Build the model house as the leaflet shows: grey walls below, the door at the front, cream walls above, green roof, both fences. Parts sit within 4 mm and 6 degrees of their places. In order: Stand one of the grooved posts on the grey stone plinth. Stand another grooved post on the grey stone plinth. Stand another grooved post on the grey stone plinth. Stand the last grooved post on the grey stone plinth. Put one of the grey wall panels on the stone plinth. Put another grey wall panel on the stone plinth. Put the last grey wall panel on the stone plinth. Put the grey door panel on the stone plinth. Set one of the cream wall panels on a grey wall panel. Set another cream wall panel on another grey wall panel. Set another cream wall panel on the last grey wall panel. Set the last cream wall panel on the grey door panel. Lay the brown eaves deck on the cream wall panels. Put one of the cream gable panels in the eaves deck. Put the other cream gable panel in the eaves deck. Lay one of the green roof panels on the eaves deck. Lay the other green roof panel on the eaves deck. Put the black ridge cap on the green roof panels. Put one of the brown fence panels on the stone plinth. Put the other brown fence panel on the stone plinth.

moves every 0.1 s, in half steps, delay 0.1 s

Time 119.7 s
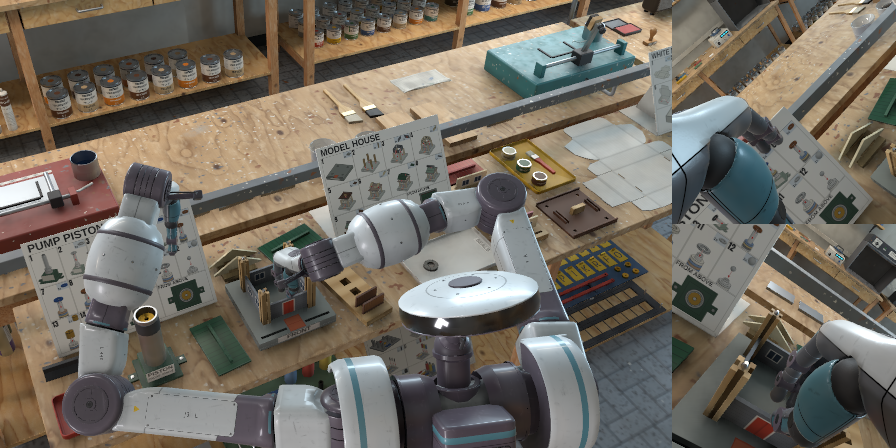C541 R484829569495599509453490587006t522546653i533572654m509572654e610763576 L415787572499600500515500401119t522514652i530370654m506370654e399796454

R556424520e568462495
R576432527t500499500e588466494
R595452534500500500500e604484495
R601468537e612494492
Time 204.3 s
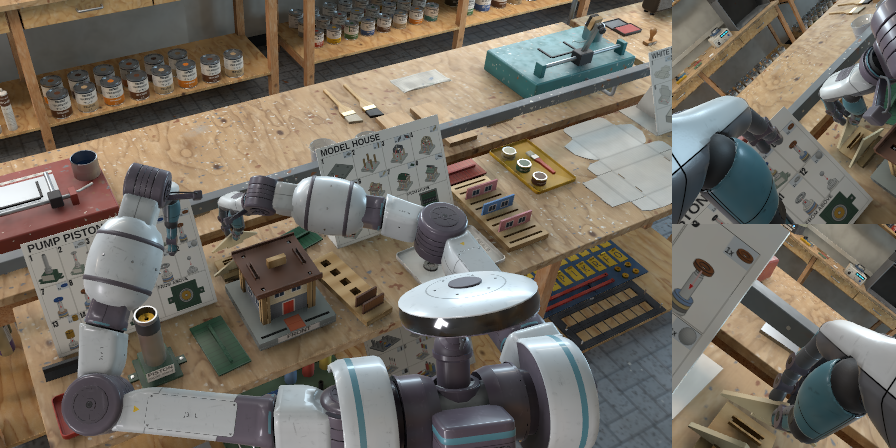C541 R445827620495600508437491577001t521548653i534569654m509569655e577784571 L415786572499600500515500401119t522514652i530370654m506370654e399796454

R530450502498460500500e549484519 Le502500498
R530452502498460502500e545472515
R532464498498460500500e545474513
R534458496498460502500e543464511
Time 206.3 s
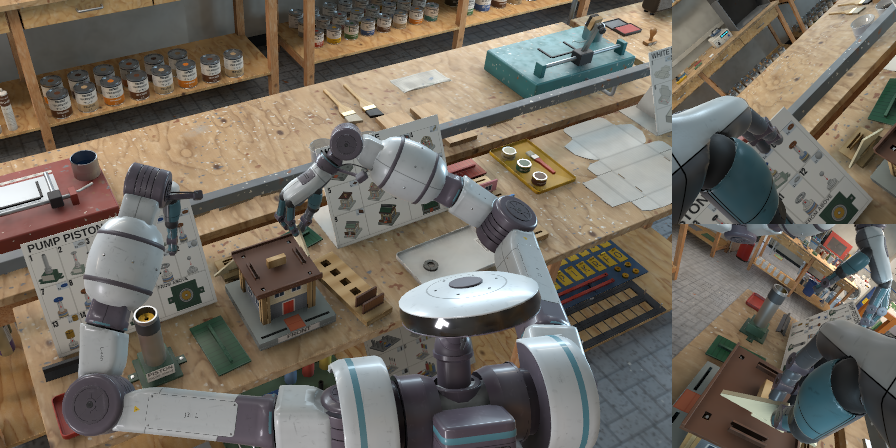C541 R490803591491600497411490456001t521548653i534569654m509569655e617789580 L416786572499600500515500401119t522514652i530370654m506370654e399796454

R502540496
R500522498
hold
R500502500
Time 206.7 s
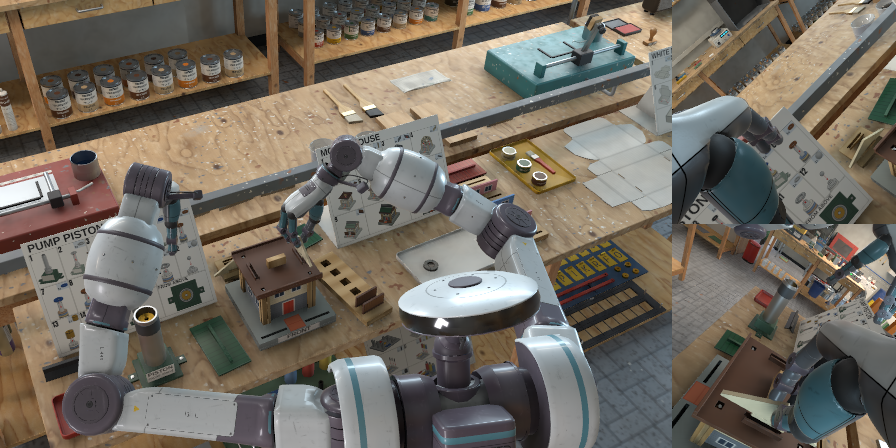C541 R490809590492600496411491455001t521548653i534569654m509569655e618793580 L415786572499600500515500401119t522514652i530370654m506370654e399796454

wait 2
R500502500
R500504500
R500508500
R500508500e504500500
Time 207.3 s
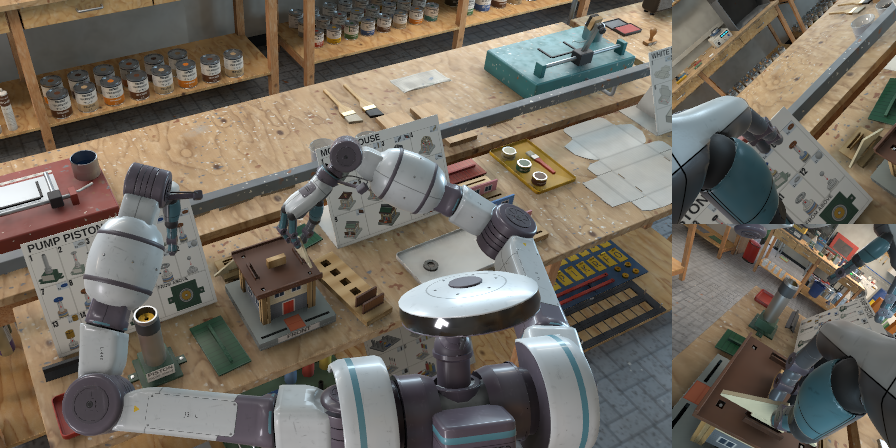C541 R490810590492600496411491455001t521548653i534569654m509569655e618793580 L415786572499600500515500401119t522514652i530370654m506370654e399796454

R500506500e504498500
R500506500e502500500
R500508500
R500508500
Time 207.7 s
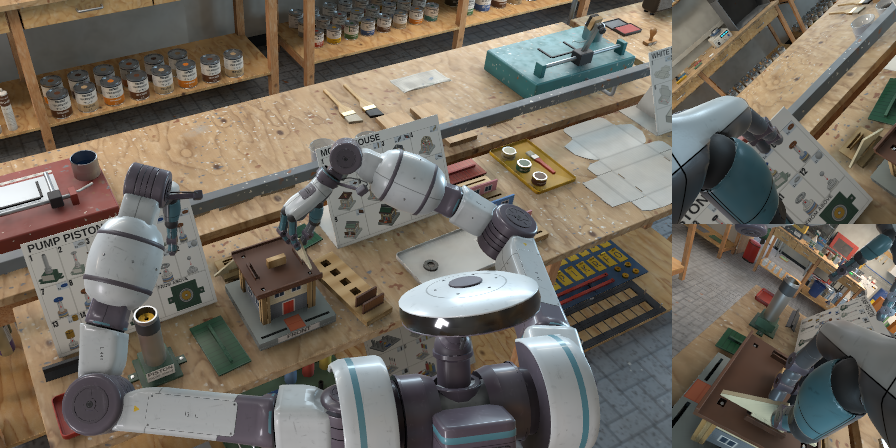C541 R490811590492600496411491455001t521548653i534569654m509569655e618793580 L415786572499600500515500401119t522514652i530370654m506370654e399795454

R500506500
hold
hold
hold
R500510500
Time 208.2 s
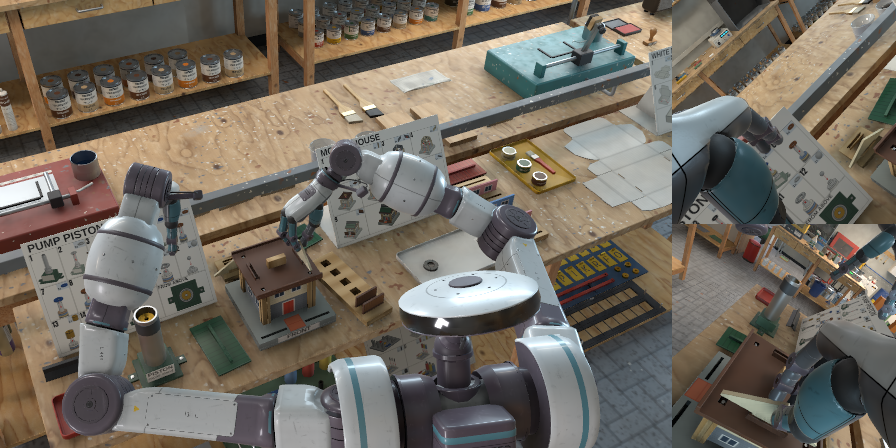C541 R490812590492600496411491455001t521548653i534569654m509569655e619794580 L415786572499600500515500401119t522514652i530370654m506370654e399795454

R500518500502498500500
R500518500
R498510500502500500500
hold
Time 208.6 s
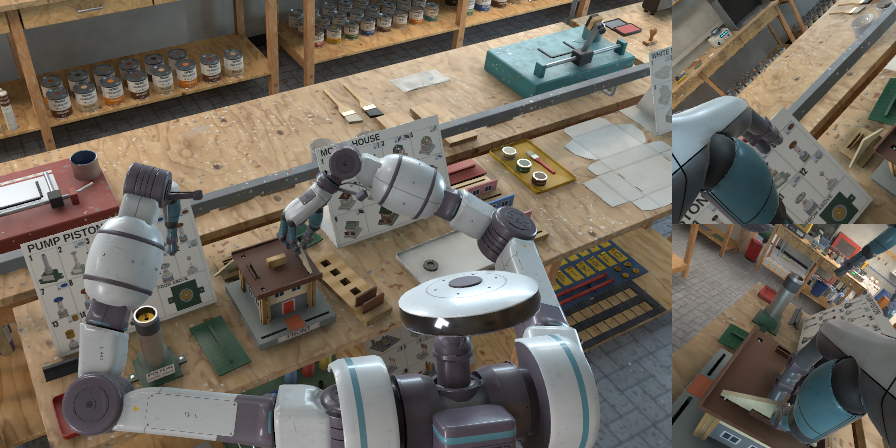C541 R490815590492600497411491454001t521548653i534569654m509569655e619796580 L415786572499600500515500401119t522514652i530370654m506370654e399796454

hold
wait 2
R500502500t501507498i499496499m500497499
Rt500499500i500499500m500499500
Ri500501500m500501500
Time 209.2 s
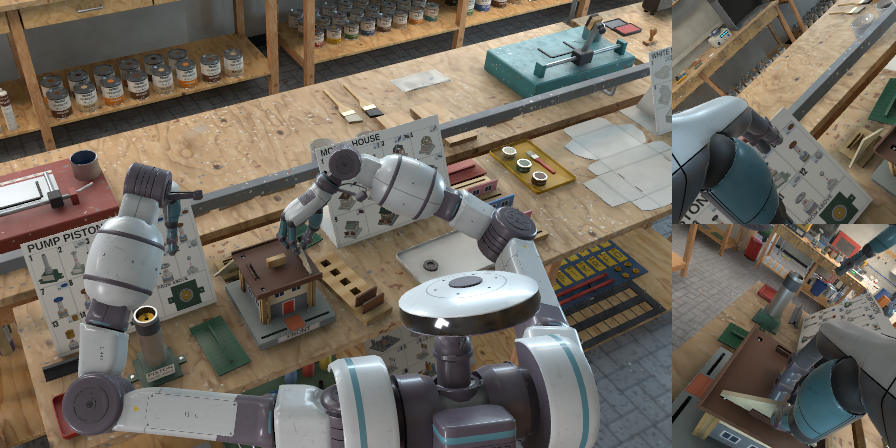C541 R490815590492600497411491454002t521547653i534569655m509570655e619796580 L415786572499600500515500401119t522514652i530370654m506370654e399795454

hold
Rt500500499i500502500m500502500
Rt500499500
Rt500495500i500505500m500505500
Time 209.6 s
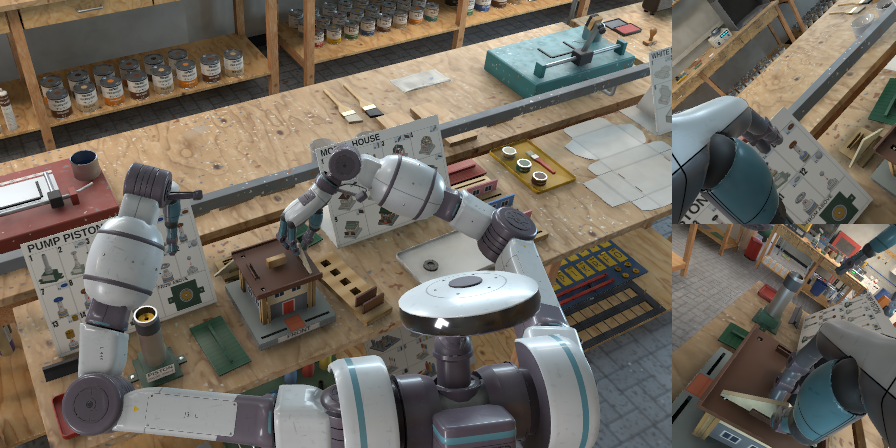C541 R490815590492600497411491455005t521546653i534571655m509571655e619796580 L415787572499600500515500401119t522514652i530370654m506370654e399796454

Rt500494500i500505500
R500500500t500496500i500503500m500503500
hold
R500498500t500502500m500499500
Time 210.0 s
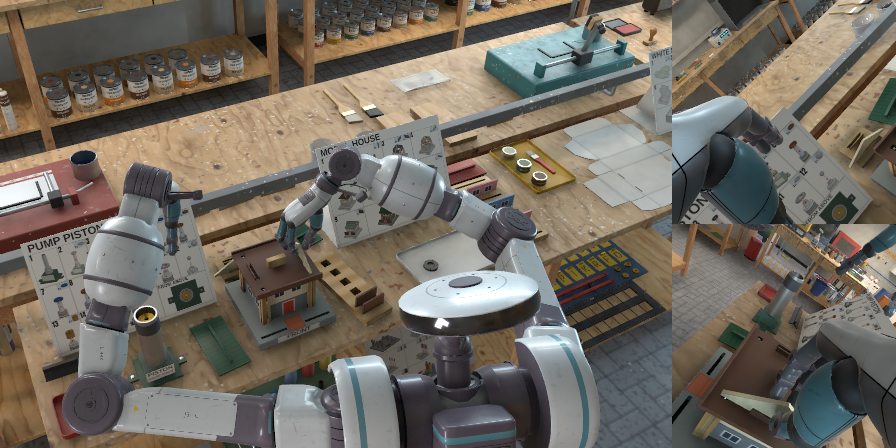C541 R490815590492600497411491455015t521541653i534575655m509576655e619796580 L415786572499600500515500401119t522514652i530370654m506370654e399795454

R500492500t501505499i500498499m500497499
R500482500t500502500i500499500m500499500
R500470500t500502500i500499500m500499500
R498462502500502500500t501506499i499497500m500497499e496472500
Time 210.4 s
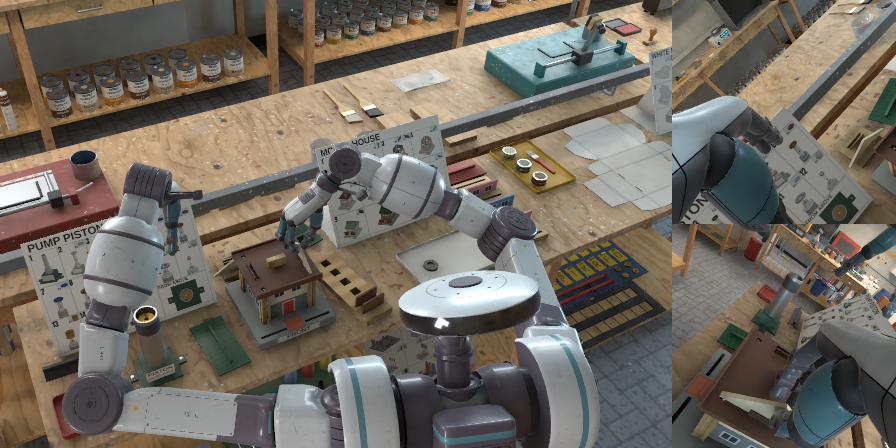C541 R490813590492600497411491455010t521543653i534574654m509574655e618794580 L415786572499600500515500401119t522514652i530370654m506370654e399796454

R492460505500508500500t500499500i500499500m500499500
R486462507500514498500t500498500i500499500
R477474510500522498500
R469484514500528498500
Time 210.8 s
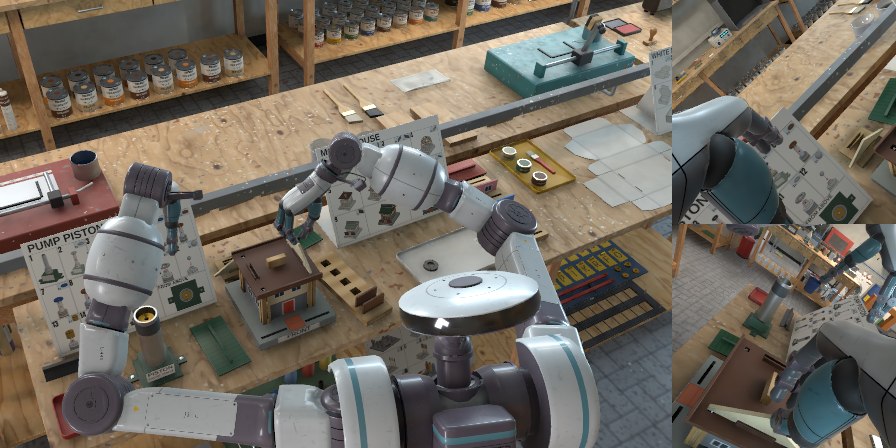C541 R488805591492600497408492461009t521544653i534573654m509573654e617788580 L416786572499600500515500401119t522514652i530370654m506370654e399796454

R465494516500534498500
R463500519500538498500
R461504519500538500500e494470496
R461508519500538500500 Le500502500
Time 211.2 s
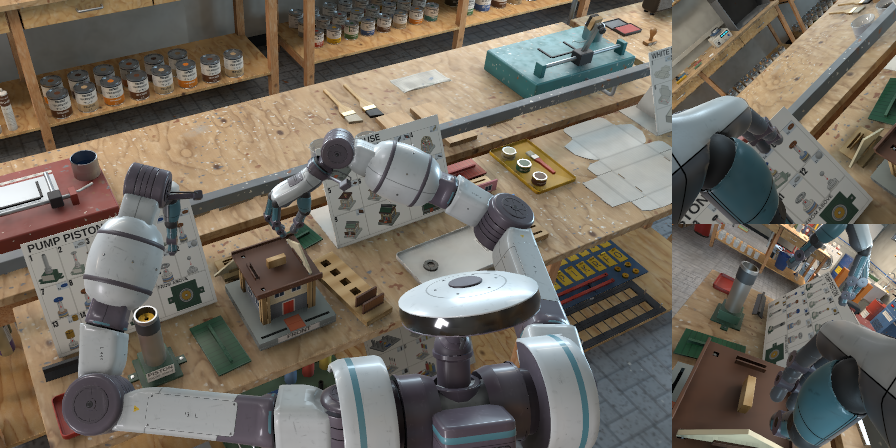C541 R480803595494600498401494486010t521543653i534573654m509573655e614782579 L415787572499600500515500401119t522514652i530370654m506370654e399795453

R461512519500540498500
R461516519500540498500
R459514521502538500500
R461516519502538500500
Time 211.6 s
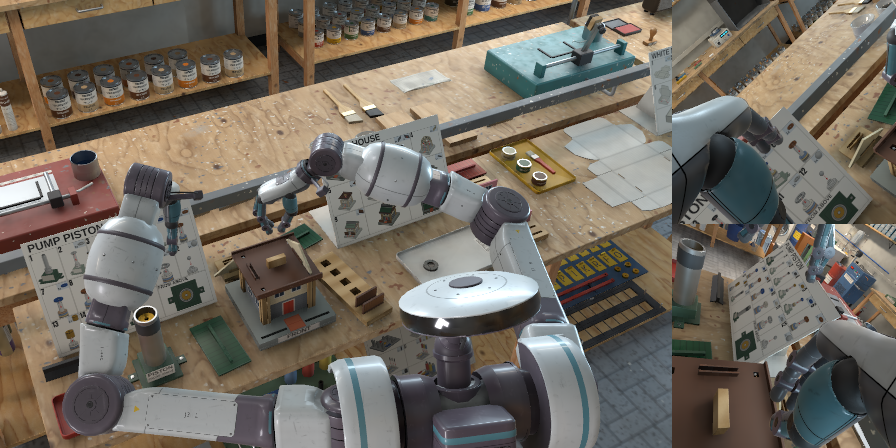C541 R472806599495600499401495514010t521543653i534573654m509573655e609777578 L415787572499600500515500401119t522514652i530370654m506370654e399796454

R461516517502540498500e469466492
R461518519502540498500
R459520519502538498500
R459524521500538498500
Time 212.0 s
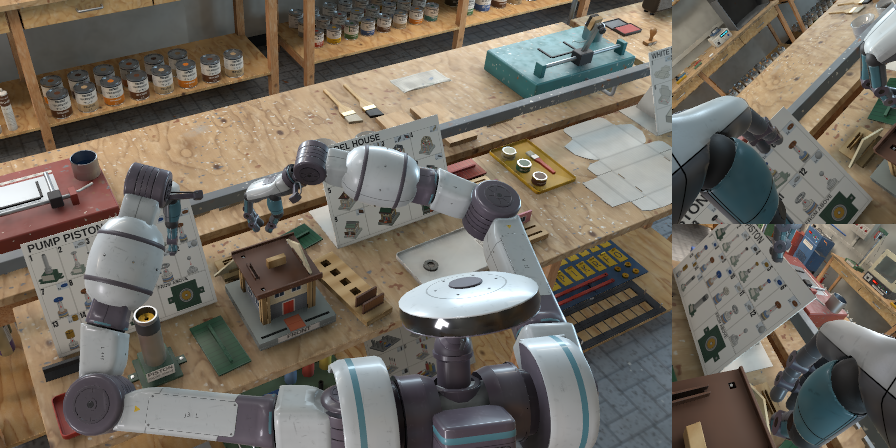C541 R464809603496600501409497541010t521543653i534573654m509573655e601772576 L415786572499600500515500401119t522514652i530370654m506370654e399796454

R459526519500538498500
R461530519502540498500
R461534519502540498500e443486482
R459540519502540498500
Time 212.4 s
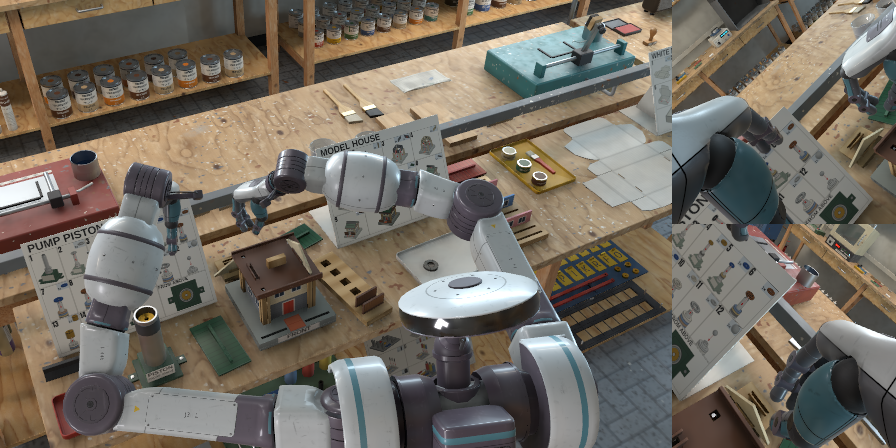C541 R456815608498600501424498565010t521543653i534573654m509573655e589769573 L415786572499600500515500401119t522514652i530370654m506370654e399796454

R459548519502538498500
R461562519502536498500
R467568516502530498500
R477570512502524498500e453552489
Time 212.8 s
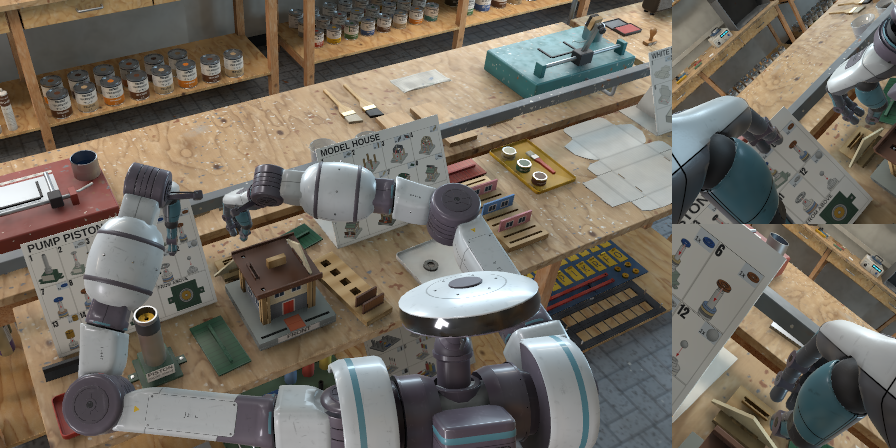C541 R447827612500600501446499584010t521543653i534573654m509573655e576773569 L415787572499600500515500401119t522514652i530370654m506370654e399796454

R486562507502514498500
R494550502502506500500
R498530500502502500500
R500516500
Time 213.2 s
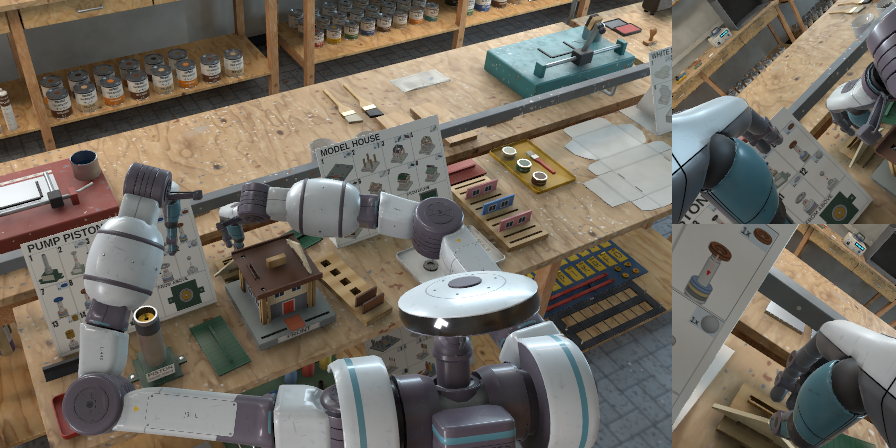C541 R445837613501600501451499587010t521543653i534573654m509573655e572781568 L415787572499600500515500401119t522514652i530370654m506370654e399796454

R500506500
hold
hold
hold
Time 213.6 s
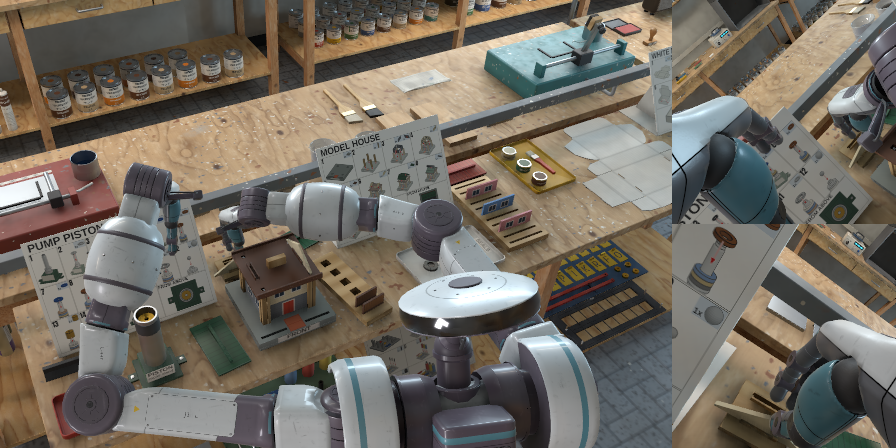C541 R445838613501600502452499587010t521543653i534573654m509573655e572781568 L415786572499600500515500401119t522514652i530370654m506370654e399796454

R502508500
R504518498
R504528498
R502532500e506532504
R502532502e504540504
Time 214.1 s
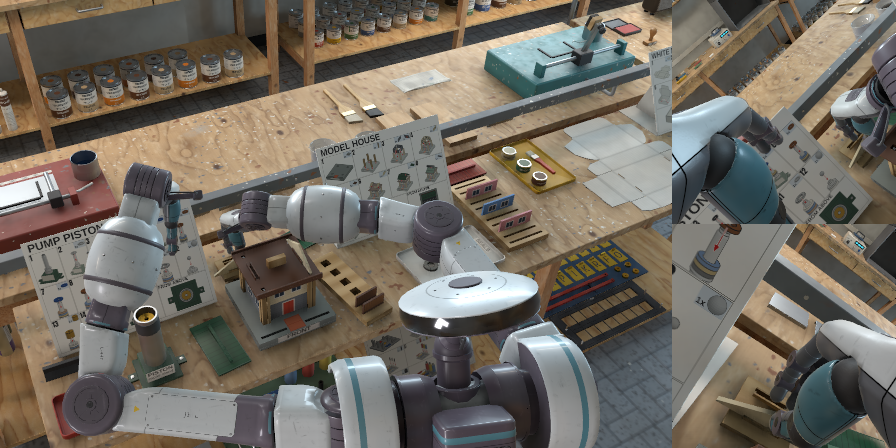C541 R446842613501600502451499587010t521543653i534573654m509573655e573785569 L415786572499600500515500401119t522514652i530370654m506370654e399796454

R500526500e504536502
R500516500e500518500
R500510500500502500500
R500504500
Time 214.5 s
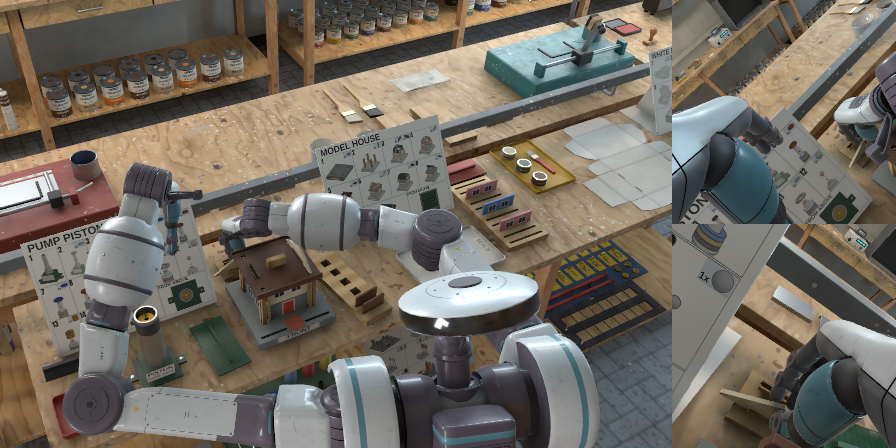C541 R446847613501600501452499588010t521543653i534573654m509573655e573790569 L415786572499600500515500401119t522514652i530370654m506370654e399796454

hold
hold
Rt500501500i500499500m500498500
Rt500504500i500495500m500495500
Rm500495500
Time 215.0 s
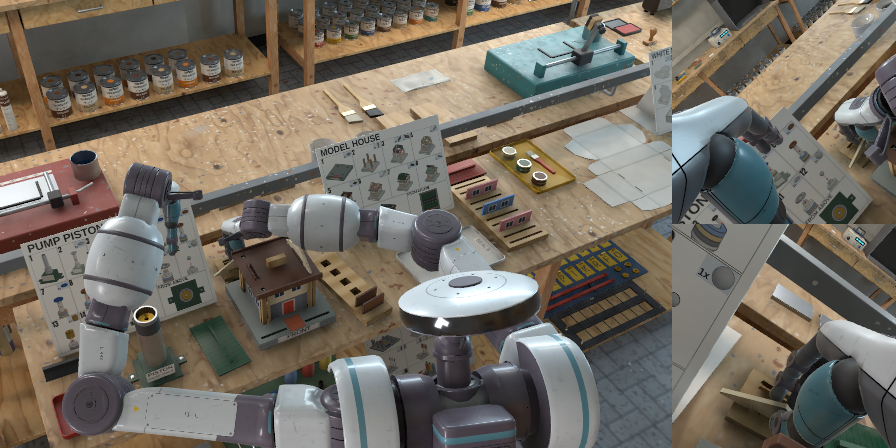C541 R446848613501600501452499588009t521543653i534572655m509572655e573790569 L415787572499600500515500401119t522514652i530370654m506370654e399796454

Rt500504500i500495500m500495500
Rt500501500i500499500m500499500
Rt501506498i499498499m500498498
Rt501511496i499496498m500496497
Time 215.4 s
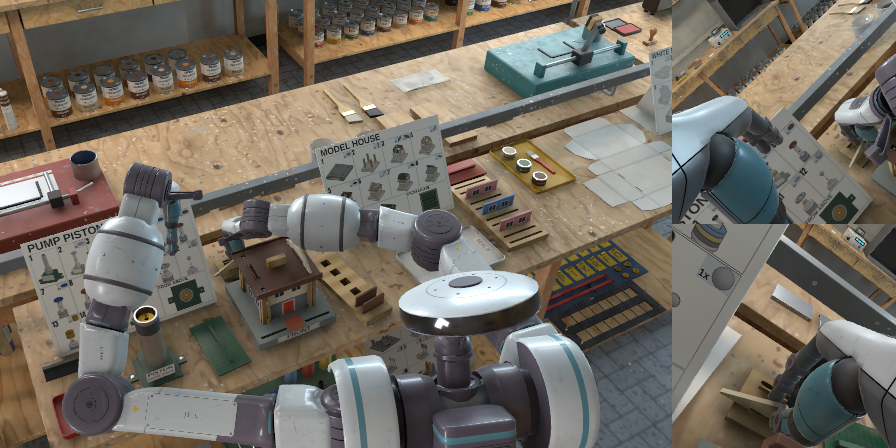C541 R446847613501600501452499588004t521545654i534569655m509569655e573790569 L415786572499600500515500401119t522514652i530370654m506370654e399796454

Rt501513496i499494498m499494497
Ri499494498
hold
Rm500494497
hold
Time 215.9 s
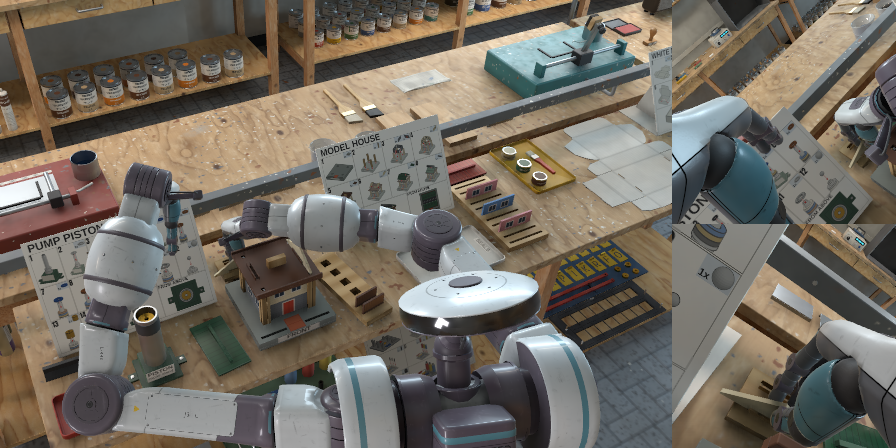C541 R446848613501600501452499588002t521547653i534568655m509568654e573790569 L415786572499600500515500401119t522514652i530370654m506370654e399796454

hold
R500496500
R500492500
R500488500
R500484500
